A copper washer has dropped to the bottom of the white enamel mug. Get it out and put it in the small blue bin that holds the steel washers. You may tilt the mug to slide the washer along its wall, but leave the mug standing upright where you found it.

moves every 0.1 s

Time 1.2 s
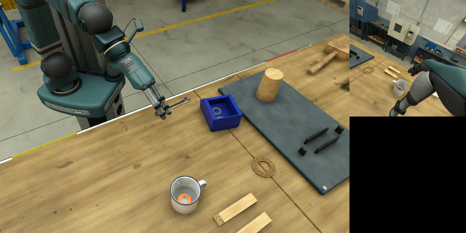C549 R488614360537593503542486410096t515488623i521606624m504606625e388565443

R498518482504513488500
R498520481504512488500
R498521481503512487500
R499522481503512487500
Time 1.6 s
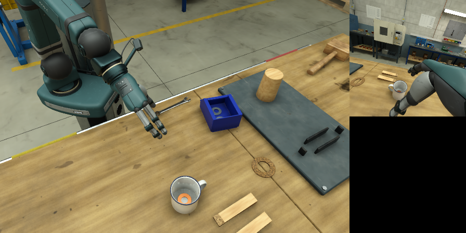C549 R488622352554584499522485404096t515488623i521606624m504606625e390565442

R499523481504511487500
R499525480504511487500
R499527480503511486500
R499529480503510486500
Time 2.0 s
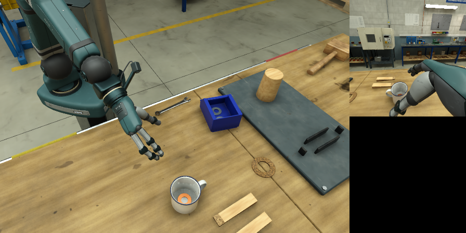C549 R488633344570571494503488401096t515488623i521606624m504606625e394566436

R499532479504510486500
R499534478504510486500
R499535478503509486500
R499534480503508487500
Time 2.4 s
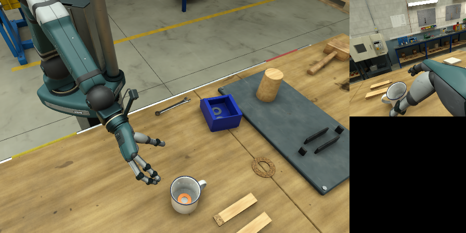C549 R489648334582556486488494401096t515488623i521606624m504606625e401570426

R499530483503507488500
R499525485502506490500
R499521487502504492500
R499514491501503494500
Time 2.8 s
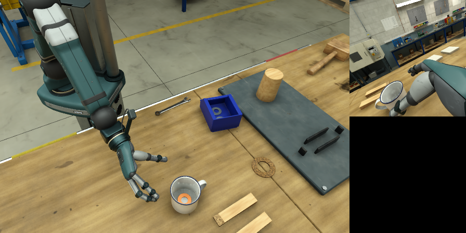C549 R489658328588544482480500402096t515488623i521606624m504606625e408575416

hold
hold
hold
R500500500
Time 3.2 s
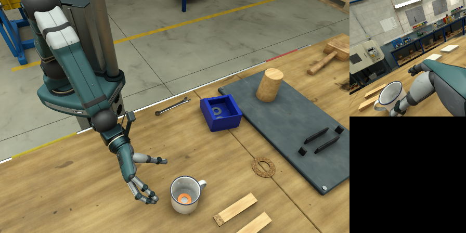C549 R489658328588543481479500402096t515488623i521606624m504606625e409576415

R502502499
R507509498500499500500
R513516496
R517520494500498500500
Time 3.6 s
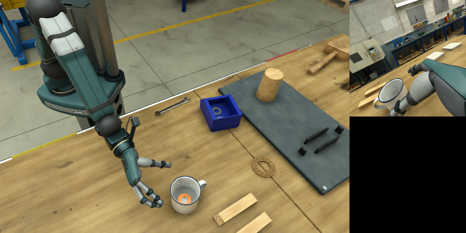C549 R493663326589543482480500402096t515488623i521606624m504606625e412578412

R519520494500498500500
R520517496500498500500
R519513497500498500500
R517510497500498500500
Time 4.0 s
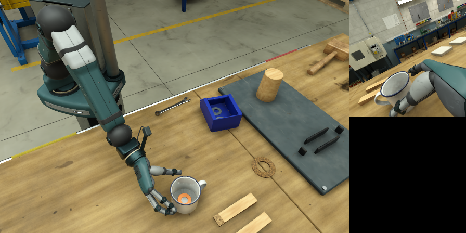C549 R501670324589543485483500401096t515488623i521606624m504606625e419585407

R515508497
R513506498500499500500
R510505499500499500500
R505503500
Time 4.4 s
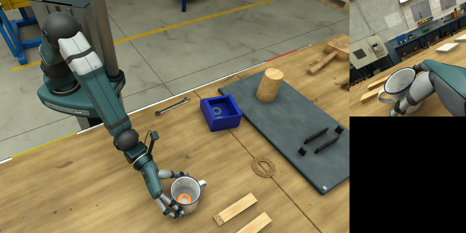C549 R507673324589543487485500401096t515488623i521606624m504606625e422588404

hold
R500499500
Rt500507501i500494501m500493500
Rt500512501i500488501m500488500
Rt500512501i500486501m500488500
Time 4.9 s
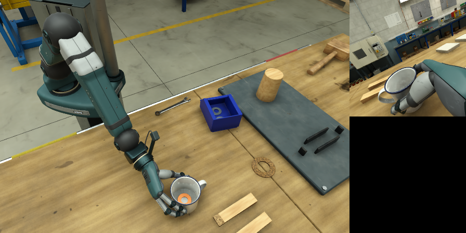C549 R507673323589543487485500401085t515497624i521596626m504598625e422589404

Rt500512500i500488500m500488500
Rt500501500i500501500m500501500
Rt500510501i500496501m500499500
Rt501521501i500490501m500496500
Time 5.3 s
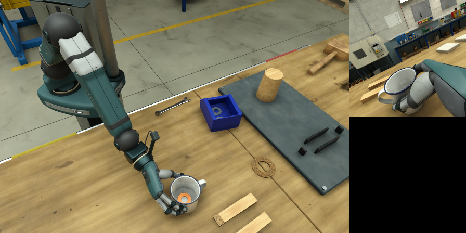C549 R507673324589543487485500401078t515501625i521593626m504595625e422589404

Rt501526500i499484501m500492500
hold
Rt501525499i499482500m500489500
hold
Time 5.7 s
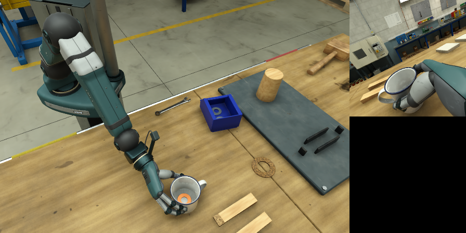C549 R507673323589543487485500401076t515502625i521592626m504594625e422589404

hold
R500498500m500491499
R500487500499499502500
R500475501497498503500
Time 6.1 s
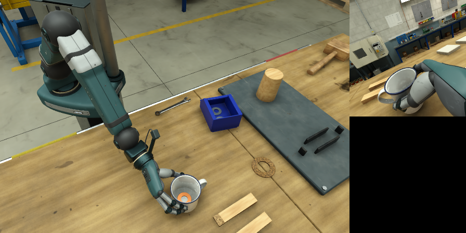C549 R507669323589545487486499401076t515502625i521592626m504593625e422588405

R502468505495497505500
R506466511493495507500
R511469519491492508500
R515475527490490509500
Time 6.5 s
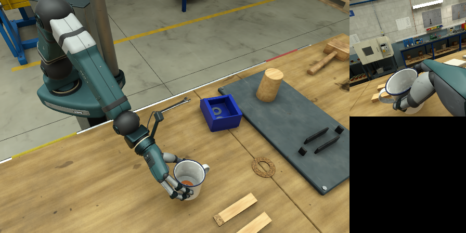C549 R510656330584553490496487401075t515502625i521591626m504593625e417581412

R518479532490489510500
R519482534490488510500
R519485535489488509500
R519487535489488509500
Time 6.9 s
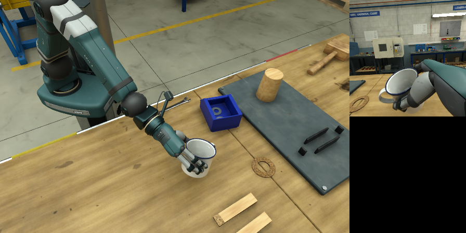C549 R518650344577564494517472405075t515502625i521591626m504593625e416577419

R519488535489488509500
R519489535489488509500
R518490534489488508500
R518491533488488508500
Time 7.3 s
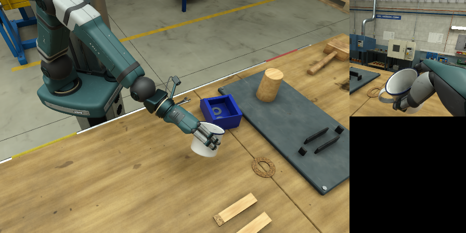C549 R526646358568573496537460416075t515502625i521591626m504593625e415575425

R518492533488488507500
R517493532488488507500
R516494531488488507500
R516495530488489507500
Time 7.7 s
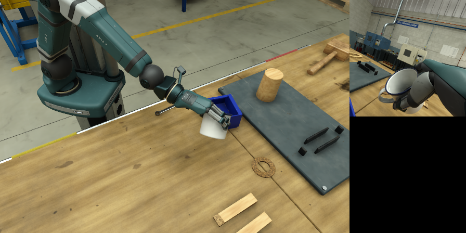C549 R533643371560579493556452433075t515502625i521591626m504593625e416574429

R516496529487489507500
R515498529487489506500
R514499528487489506500
R513498527487489506500
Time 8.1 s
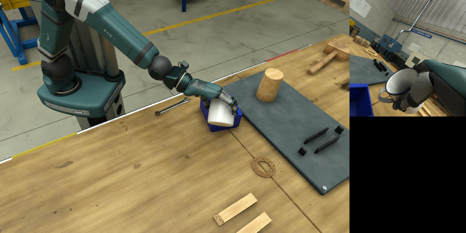C549 R539643382554583486571447454075t515502625i521591626m504593625e417574432

R512498526488490505500
R511499523489491504500
R510500520490492504500
R508500517492493503500
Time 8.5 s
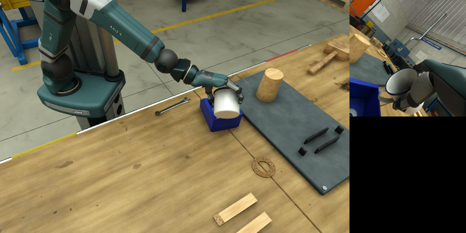C549 R544643391550584479579446472075t515502625i521591626m504593625e419574434

R504499510495496501500
hold
Rt500525499i500485500m501491500
hold
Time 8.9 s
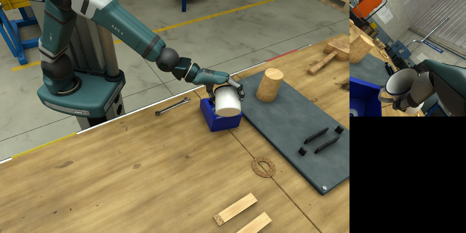C549 R545643393550584478580445476075t515502625i521591626m504593625e420574435

hold
R500500501495498502500
R501501503490495504500
R502502504488494504500
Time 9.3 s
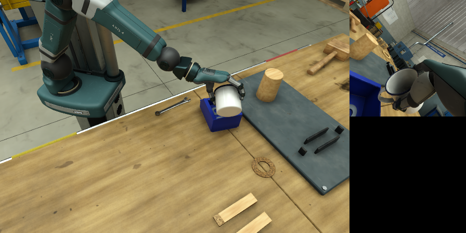C549 R545643393548583472583447485075t515502625i521591626m504593625e420574435

R502501504487494504500
R501501504485493505500
R501502505484493505500
R502502505485493504500
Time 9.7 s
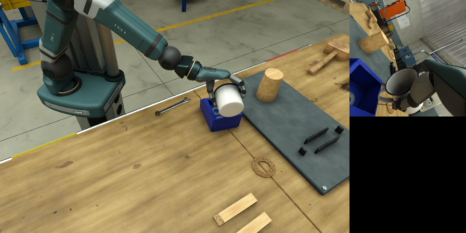C549 R546644395546579459588452505075t515502625i521591626m504593625e421575436

R503502506485493504500
R502501506486493504500
R502501506487493504500
R502501506487494504500
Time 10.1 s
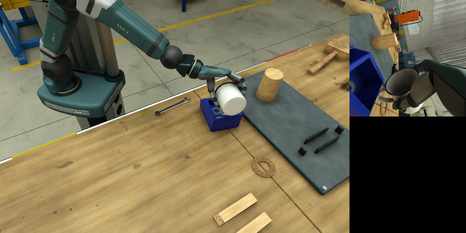C549 R547645397546572448589461524075t515502625i521591626m504593625e422575436

R502502506488494503500
R502502506489494503500
R502502505489494503500
R502503505489494503500
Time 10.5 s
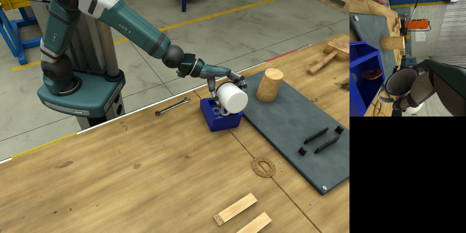C549 R548645399547565440588471538075t515502625i521591626m504593625e423576437

R501503505489494503500
R501503506489494503500
R501503506489494502500
R501503506489495502500
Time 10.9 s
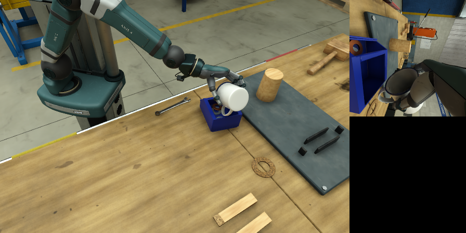C549 R549647401550556434585482549075t515502625i521591626m504593625e424576438

R501504506489495503500
R500504506489495503500
R500504506489494502500
R501504506489495502500
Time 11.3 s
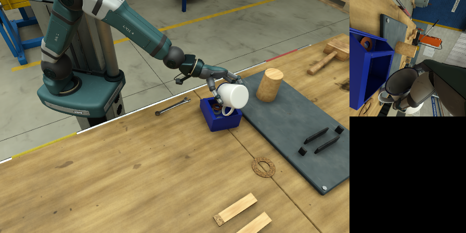C549 R549648403554547430581494558075t515502625i521591626m504593625e425576438

R501504505490495502500
R500502503494497501500
hold
hold
hold
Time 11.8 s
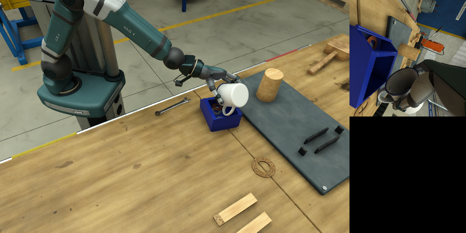C549 R550649404555543428579500561075t515502625i521591626m504593625e425577439

R499495499506502499500
R499490497511505498500
R498487496513506497500
R498487496514507497500
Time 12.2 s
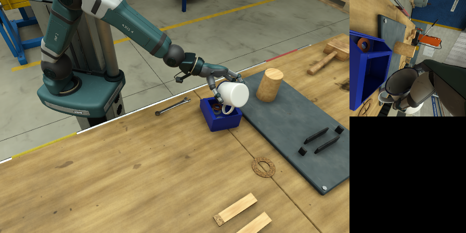C549 R549646403552550431582490556075t515502625i521591626m504593625e424576439

R498486495515507497500
R497487493516508497500
R496489490516509497500
R495491487515509496500
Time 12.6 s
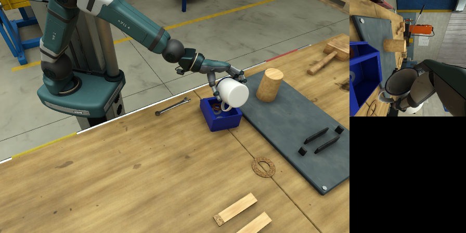C549 R548641400548564439587474541075t515502625i521591626m504593625e421575438

R493492485515509496500
R492494484515510496500
R492495482514510496500
R492495481514510496500
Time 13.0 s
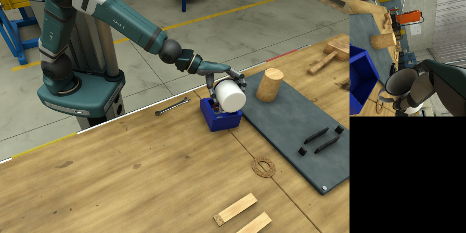C549 R545639394544573448590461521075t515502625i521591626m504593625e419574437

R491496480514510496500
R490497479514510495500
R489497478514511495500
R489498478514511495500
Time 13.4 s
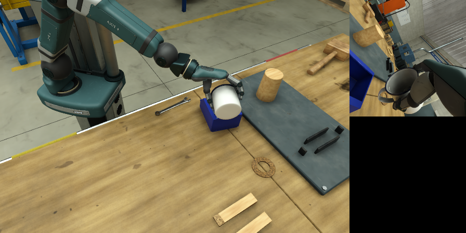C549 R541638386542581459588452498075t515502625i521591626m504593625e417573435

R489499478513511495500
R489499477513511495500
R488499477513511494500
R487500477513511494500
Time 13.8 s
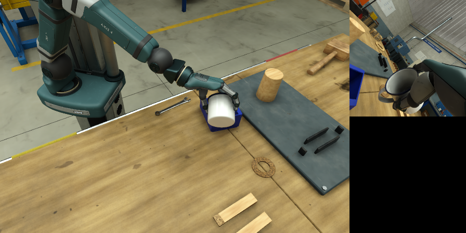C549 R536638377544584469581448473075t515502625i521591626m504593625e415573433

R488501477513511494500
R488501476513511494500
R488502476512511493500
R487503476512511493500
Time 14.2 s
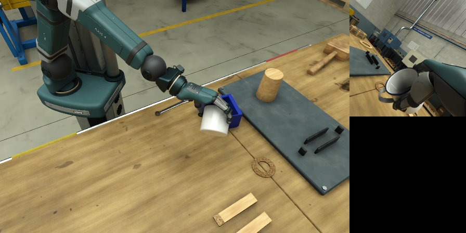C549 R531639367548585479570448451075t515502625i521591626m504593625e414573430

R487504476512511493500
R487505476512511493500
R487506476512511493500
R487506476512511492500
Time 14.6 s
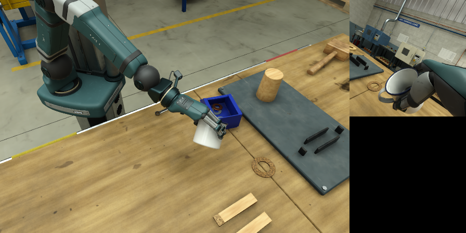C549 R526641358555582486554452431075t515502625i521591626m504593625e414573427

R487507476512511492500
R486508476512511492500
R486509477511511492500
R486510476511511491500
